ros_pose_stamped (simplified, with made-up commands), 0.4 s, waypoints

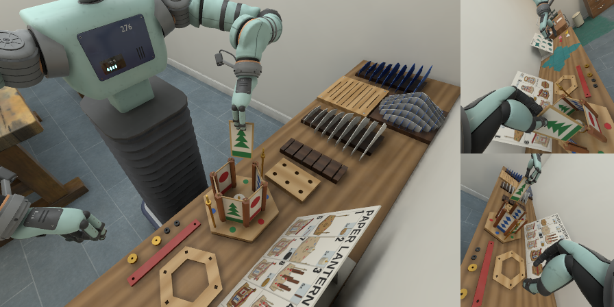R 460 -319 290, 0 0 -100, 64 77 0, 16, tips 13 20 104, 13 60 105, 5 36 62. L 471 79 312, 3 -4 -100, -59 81 -5, 0, tips 13 -34 105, 18 -44 106, 4 -46 105. Base. Camera 785 -234 689, -51 44 -74, 70 71 -7
right_pose: {position: {x: 0.4600, y: -0.3187, z: 0.2903}, orientation: {x: -0.342, y: -0.940, z: -0.001, w: 0.002}}
right_gripper: {position: 0.0158}
right_thumb: {thumb_x: 0.0126, thumb_y: 0.0195, thumb_z: 0.1045}
right_index: {index_x: 0.0129, index_y: 0.0596, index_z: 0.1051}
right_middle: {middle_x: 0.0054, middle_y: 0.0362, middle_z: 0.0619}
left_pose: {position: {x: 0.4711, y: 0.0792, z: 0.3122}, orientation: {x: -0.309, y: 0.951, z: -0.024, w: 0.008}}
left_gripper: {position: 0.0000}
left_thumb: {thumb_x: 0.0129, thumb_y: -0.0336, thumb_z: 0.1047}
left_index: {index_x: 0.0185, index_y: -0.0441, index_z: 0.1056}
left_middle: {middle_x: 0.0036, middle_y: -0.0458, middle_z: 0.1052}
base: {forward: 0.0000, left: 0.0000, turn_left: 0.000}

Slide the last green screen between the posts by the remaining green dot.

right_pose: {position: {x: 0.4595, y: -0.3181, z: 0.2907}, orientation: {x: -0.342, y: -0.940, z: -0.001, w: 0.002}}
right_thumb: {thumb_x: 0.0125, thumb_y: 0.0188, thumb_z: 0.1045}
right_index: {index_x: 0.0128, index_y: 0.0596, index_z: 0.1055}
right_middle: {middle_x: 0.0054, middle_y: 0.0364, middle_z: 0.0619}
left_pose: {position: {x: 0.4697, y: 0.0821, z: 0.3019}, orientation: {x: -0.295, y: 0.955, z: -0.027, w: 0.020}}
left_gripper: {position: 0.0003}
left_thumb: {thumb_x: 0.0145, thumb_y: -0.0427, thumb_z: 0.1016}
left_index: {index_x: 0.0175, index_y: -0.0373, index_z: 0.1029}
left_middle: {middle_x: 0.0037, middle_y: -0.0422, middle_z: 0.1035}
